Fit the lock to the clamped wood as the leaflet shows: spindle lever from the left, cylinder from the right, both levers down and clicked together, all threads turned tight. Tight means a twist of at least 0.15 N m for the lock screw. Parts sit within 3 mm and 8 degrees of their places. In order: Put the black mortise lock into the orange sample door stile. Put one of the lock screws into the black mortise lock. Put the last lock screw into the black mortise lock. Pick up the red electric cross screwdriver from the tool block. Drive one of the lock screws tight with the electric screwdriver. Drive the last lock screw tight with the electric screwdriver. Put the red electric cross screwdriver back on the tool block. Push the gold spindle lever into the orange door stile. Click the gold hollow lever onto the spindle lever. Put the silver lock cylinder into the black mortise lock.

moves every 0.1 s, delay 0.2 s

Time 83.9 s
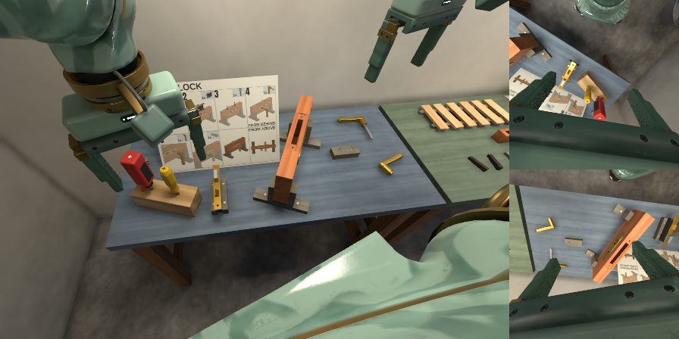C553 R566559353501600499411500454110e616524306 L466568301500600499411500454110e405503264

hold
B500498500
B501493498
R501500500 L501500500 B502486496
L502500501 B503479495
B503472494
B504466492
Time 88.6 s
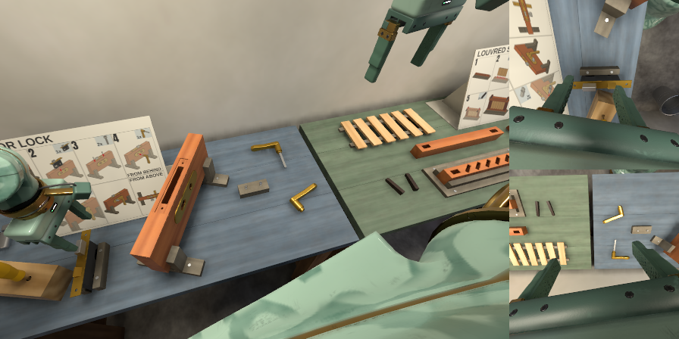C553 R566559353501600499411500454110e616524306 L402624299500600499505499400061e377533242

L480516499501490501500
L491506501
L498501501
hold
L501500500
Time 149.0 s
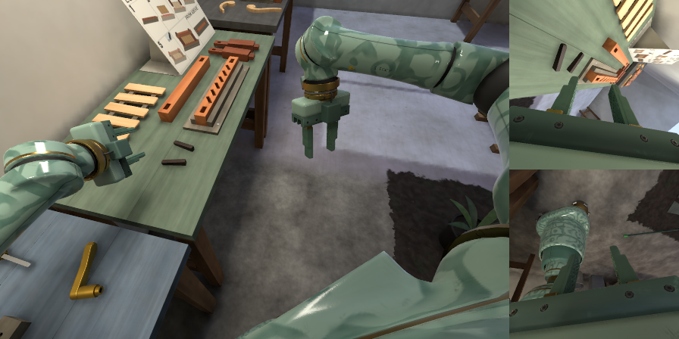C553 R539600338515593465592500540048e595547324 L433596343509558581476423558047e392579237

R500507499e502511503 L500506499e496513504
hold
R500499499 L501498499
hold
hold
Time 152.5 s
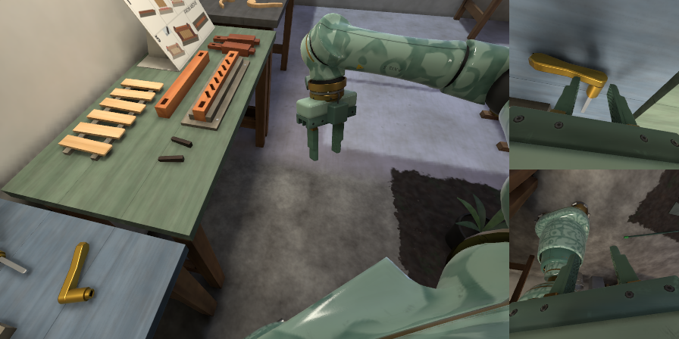C552 R540598335515593465592500540048e595547324 L359617288533594490527501596030e376558233

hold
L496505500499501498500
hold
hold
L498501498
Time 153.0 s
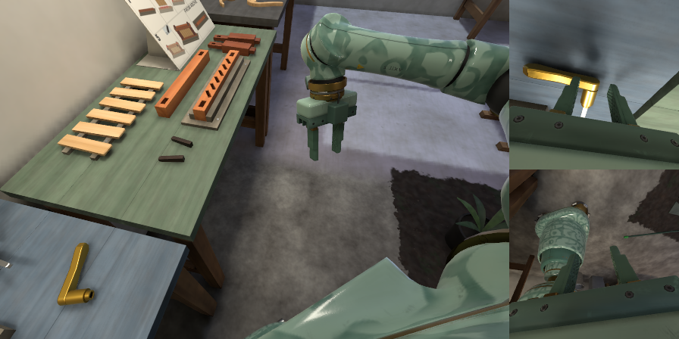C553 R541598335515592465592500540048e597546323 L360617288531595491525501597044e377558230

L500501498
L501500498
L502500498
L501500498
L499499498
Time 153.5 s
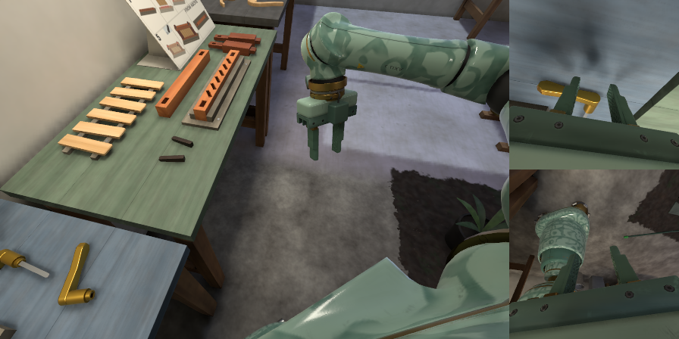C553 R541597335515593465592500540048e597546323 L360617288531595491526500596043e377558229

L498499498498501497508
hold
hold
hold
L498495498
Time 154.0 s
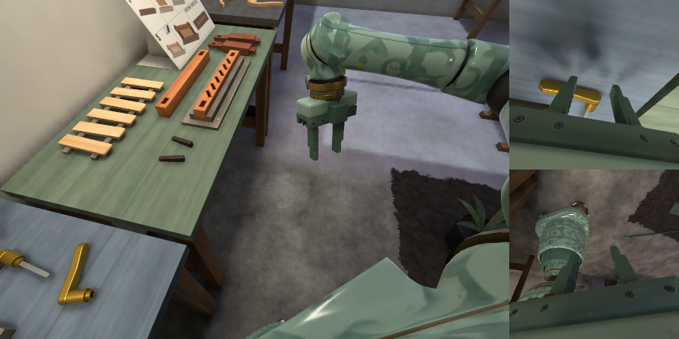C553 R541598335515593465592500540048e597546323 L360617288532594490527501596051e377558230

L498488499
L497481500
L496476500500500499500
L495480500
hold
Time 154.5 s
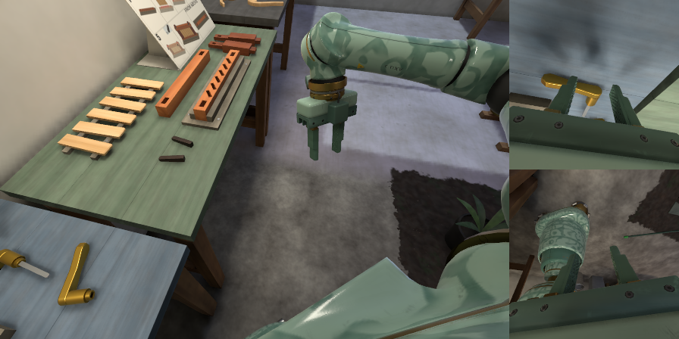C553 R541598335515592465592500540048e597546323 L361614287534593490527501596051e377556230

hold
hold
L503494498499502500500
L513493497499503499497
L530496495500505498500
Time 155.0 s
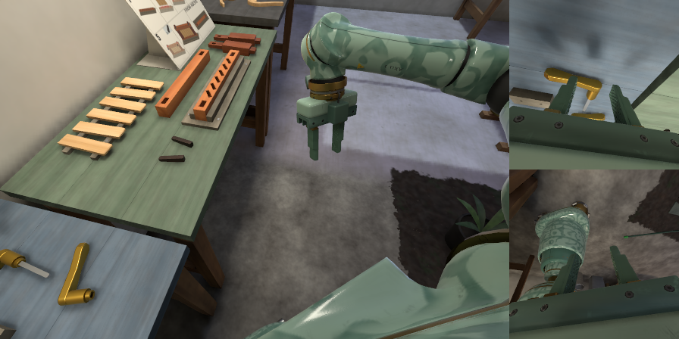C553 R541598335515593465592500540048e597546323 L361611287535593490526500597051e376555229

L542498492500505497500
L537498492499504496500
L525498495499503497500
L513499498
hold
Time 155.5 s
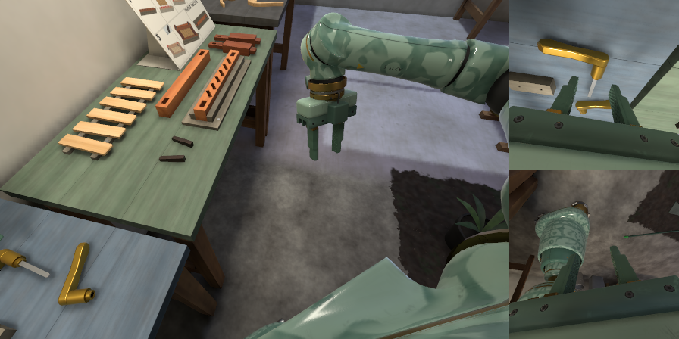C553 R541598335515592465592500540048e597546323 L376608284537592487533500594048e374555222

L501500499500500499500
hold
L500501500500500500497
L500507500501500501500
L501515501501499502497
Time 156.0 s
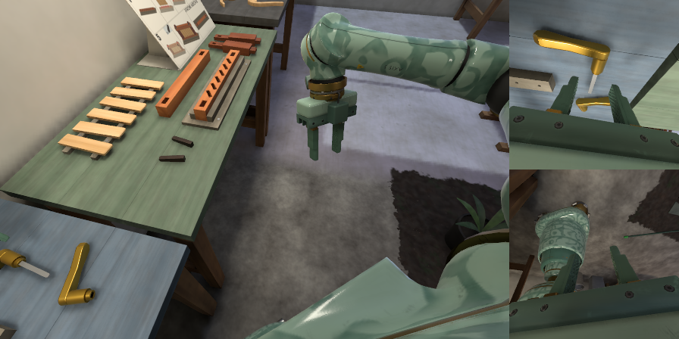C553 R541598335515592465592500540048e597546323 L379608284538591486535500594048e374556221

L501523501501499502500
L501527501
L501523500501500501500
L501516499
L501507499
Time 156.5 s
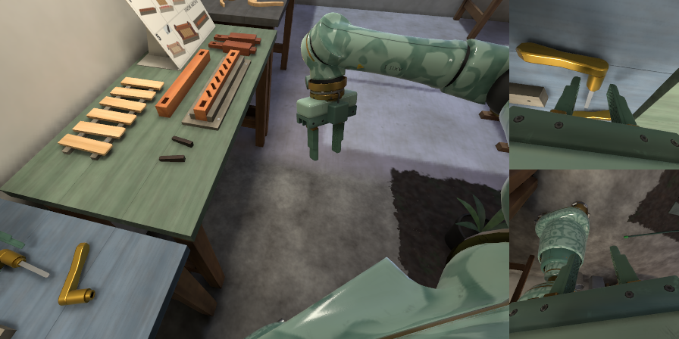C553 R541598335515592465592500540048e597546323 L379619284536592487534500594042e375560221

hold
L500500500
L500500500500500500460
L501499500500500500460
L501499500500500500467
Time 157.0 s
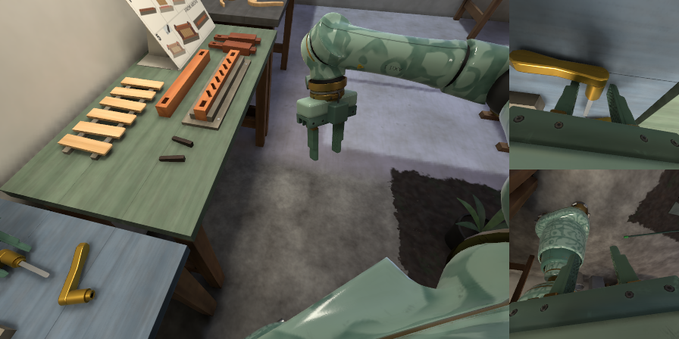C553 R541598335515592465592500540048e597546323 L379622284536593488534500594042e376562221

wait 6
L500499499
hold
L500498499
hold
hold
hold
L500491500
L499481499500498500500
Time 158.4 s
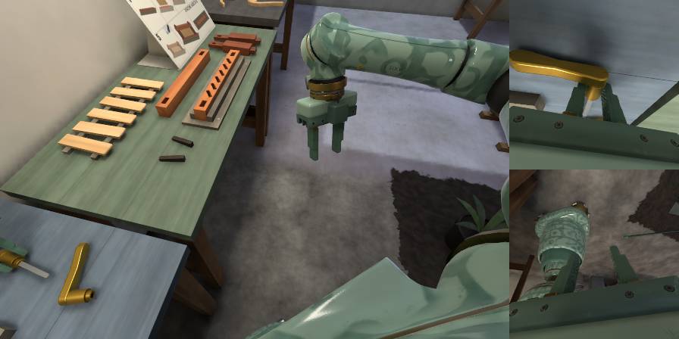C553 R541598335515592465592500540048e597546323 L380622284536593488534499594024e376562221

L497470497500491502500
L495461495499482504500
L493454492498472507500
L491450489498464508500
L490448488499461508500
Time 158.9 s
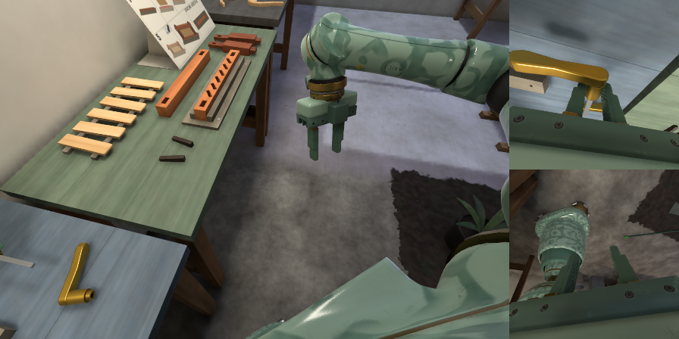C553 R541598335515592465592500540048e597546323 L378608283533594494515501599024e373556216

L489447488500460507500
L490447488501459505500
L490446488502459504500
L490446488503459503500
L490446488505459501500
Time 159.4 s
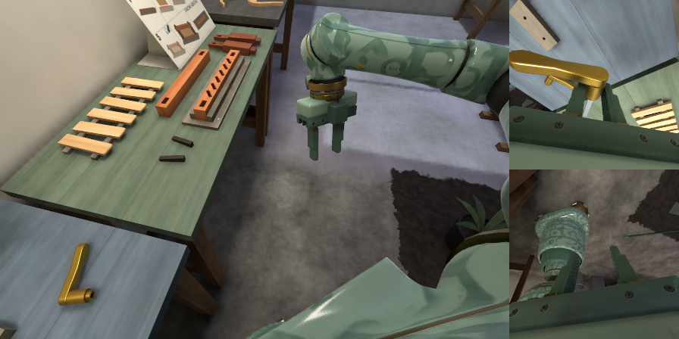C553 R541598335515592465592500540048e597546323 L372580277517598513444498583024e369542200

L489446487507460500500
L490446487508460499500
L490446488509460497500
L490447488511461496500
L490447488512462495500
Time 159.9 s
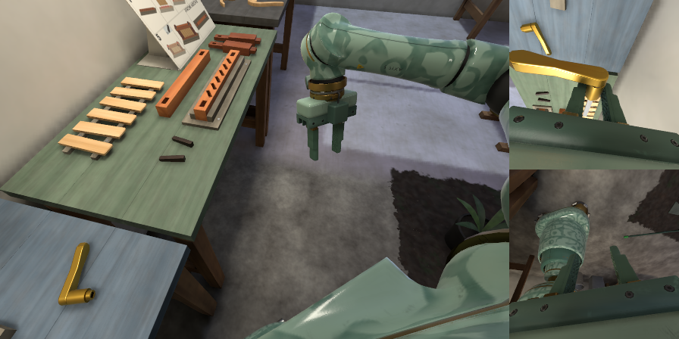C553 R541598335515592465592500540048e597546323 L367551271498595531402492520024e370532190

L490450488512465495500
L493462491509473496500
L495475494506482497500
L498487497503491498500
hold
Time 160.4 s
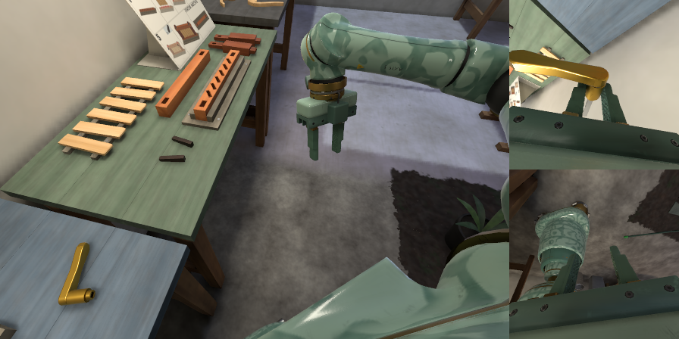C553 R541598335515592465592500540048e597546323 L362527265482588543409501460024e371526187

hold
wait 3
B499500504
B498500511
B498499519
B497499527
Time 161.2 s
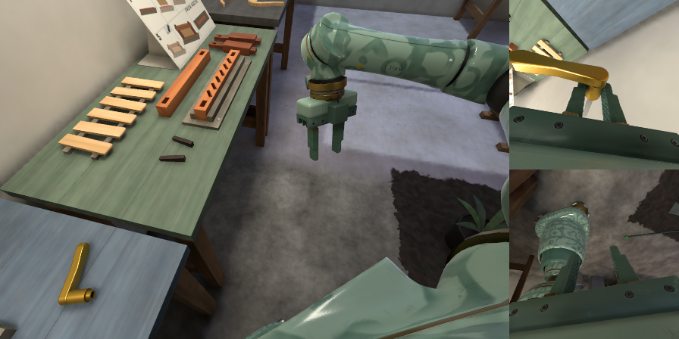C553 R541598335515592465592500540048e597546322 L361525265481588543411503455024e372525187

B496499535
B495498542
B494498550
B493498556
B493498561
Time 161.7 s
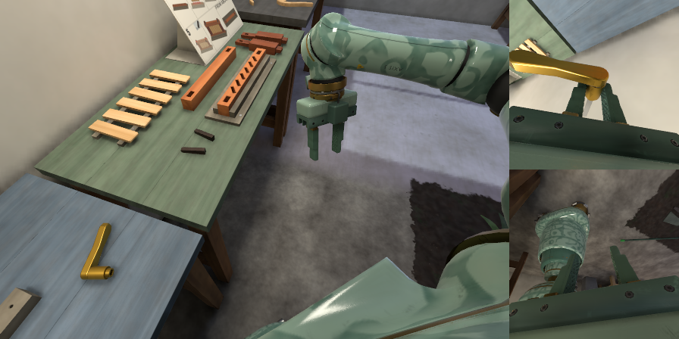C553 R541598335515592465592500540048e596546324 L361525265481588544411503455024e372525184

B492497566
B491497571
B491497576
B491497579
B490497581
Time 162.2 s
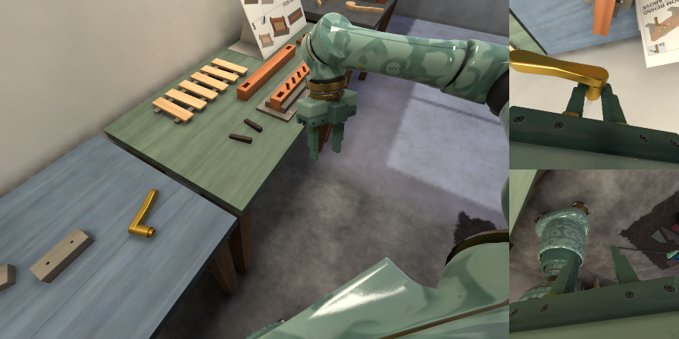C553 R541598335515592465592500540048e597546322 L361525265481588544411503455024e372525187

B490497582
B490496583
B490496583
B490497582
B491497580
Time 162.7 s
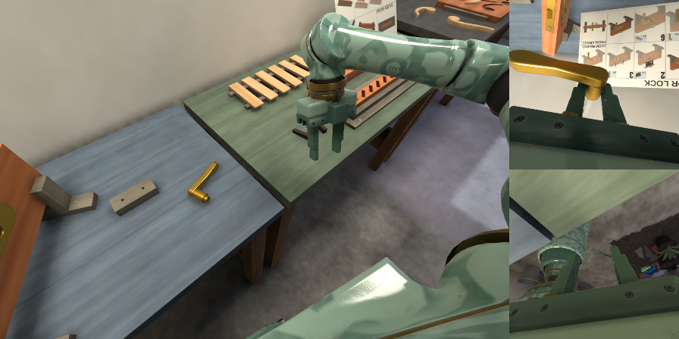C553 R541598335515592465592500540048e597546323 L361525265481588544411503455024e372525187

B491497578
B491497575
B491497571
B492497567
B493497561
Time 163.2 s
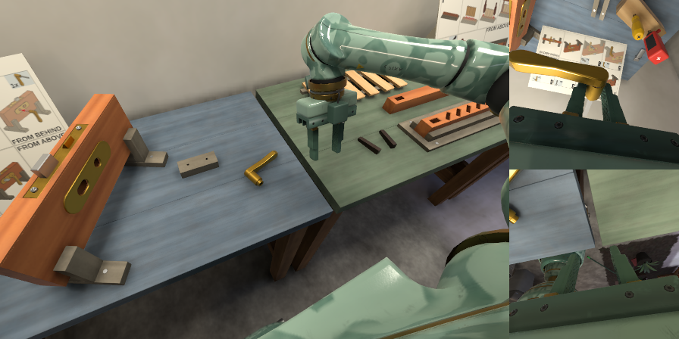C553 R541598335515592465592500540048e597546323 L361525265481588544411503455024e372525187

B493498555
B494498549
B495498542
B496499535
B497500527
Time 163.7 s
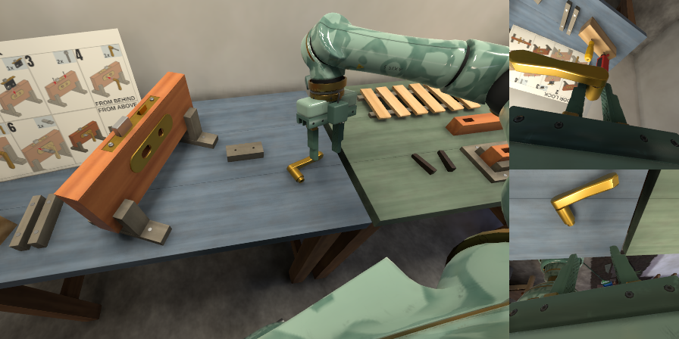C553 R541598335515592465592500540048e597546323 L361525265481588544411503455024e372525187

B498500519
B499499511
hold
hold
hold
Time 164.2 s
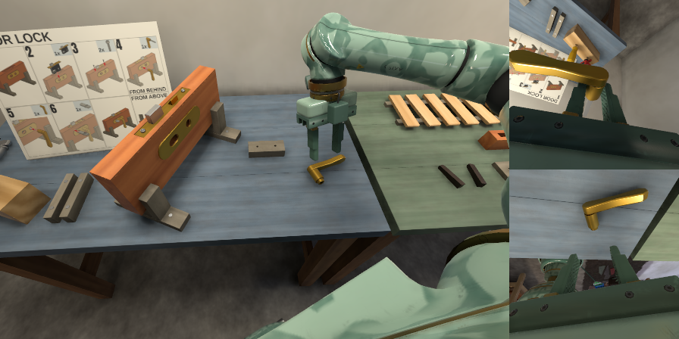C553 R541598335515592465592500540048e598546323 L361525265481588544411503455024e372525187

hold
R501505499 L505499507502504501500
R503512500 L511498517503510502500
R505521500500501500500 L520498530506518504500
R505527500 L528498542509525506500
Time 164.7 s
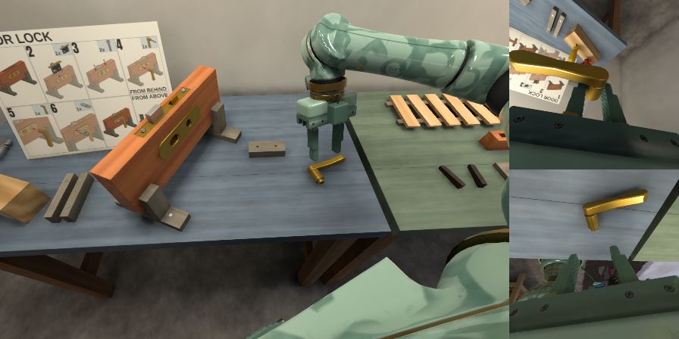C553 R541598335515593465592500540048e598547323 L361525265481588544410503456024e372525188

R505524500501501501500 L533497550510529508500
R503516500501501501500 L535497553511531508500
R502507500 L536500552512531508500
L535505551514531509500
L534511551516530511500
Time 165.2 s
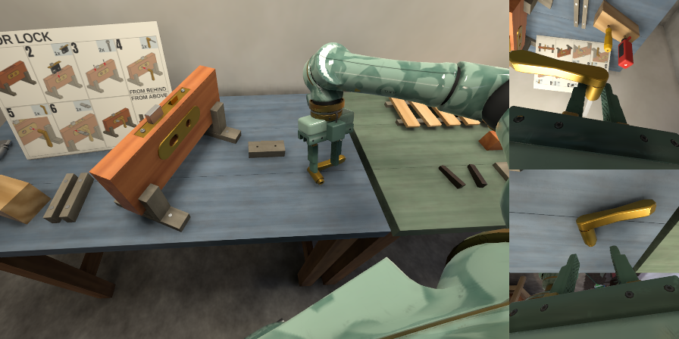C553 R543610335514593465592500538048e599552321 L376525289497578562400495502024e370527199

L533516549518529513500
L531523546520526514500
L529529542522524515500
R500500499 L527535538523522515500
L525539535524520515500
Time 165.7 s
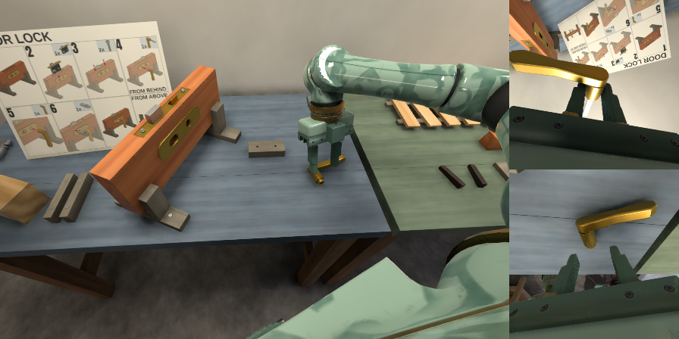C553 R543610335514593465592500538048e599552320 L394532316521560577418467547024e370540215

L523541533525518515500
L523542532525517515500
L523543531524517515500
L523544530524517515500
L523545530525517515500
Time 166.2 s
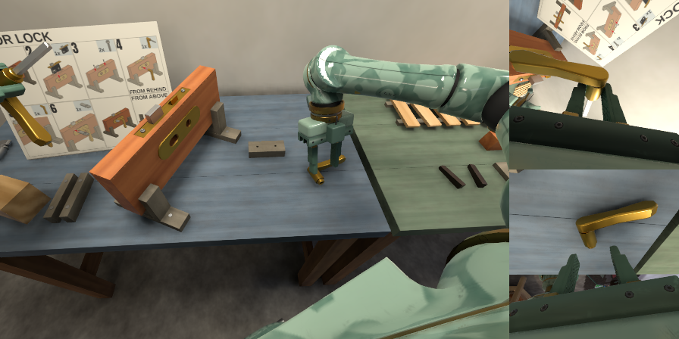C553 R543610335514593465592500538048e599552320 L408553335540531586453426548024e378566223

L523545530524517515500
L522543528523517514500
L522539525521515513500
L518529518516511509500
L512518511510507506500
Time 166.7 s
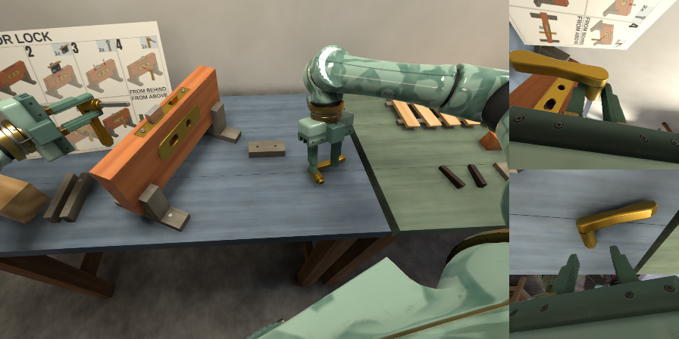C553 R543610335514593465592500538048e599552320 L420577352562507578489402518024e400586239

L506507504505504504500
L502501501
hold
hold
L500499499
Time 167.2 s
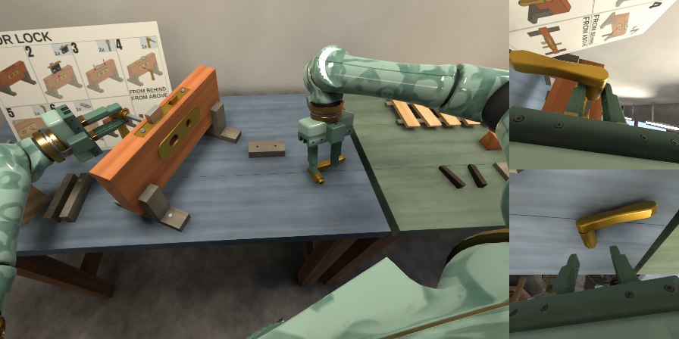C553 R543610335514593465592500538048e599552320 L425586358571501570500400501024e409585250

hold
R500499499
R499499499 L500499498
hold
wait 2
R499505501500500500496
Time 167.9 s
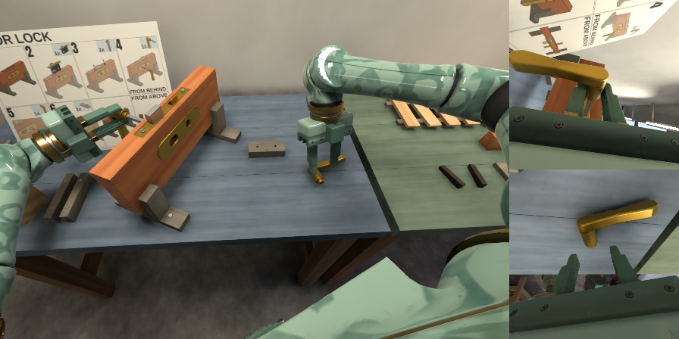C553 R543610335514593465592500538048e599552321 L425586357571501570500400501024e409585250

R497511501500499500494
R497518501 L500499500
R499522501
R499519500
R500513500
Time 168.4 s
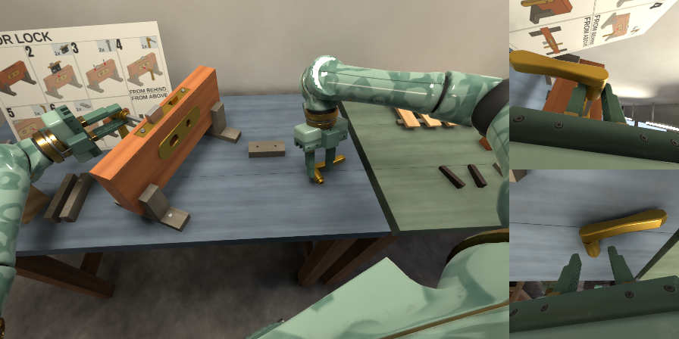C553 R542616336515593465592500539042e597555321 L425586357571501570500400501024e409585250

R500506499 L500499499
R500502499
hold
R501499500500500500460
R501499500500500500460
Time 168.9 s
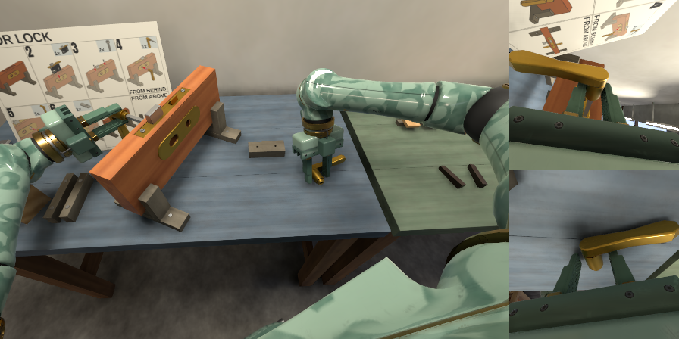C553 R542622336515593465592500539042e596558321 L425586357571501570500400501024e409585250

R500499499500500500460
hold
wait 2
R500491500
R499483502502501500500
R492478510508508501500
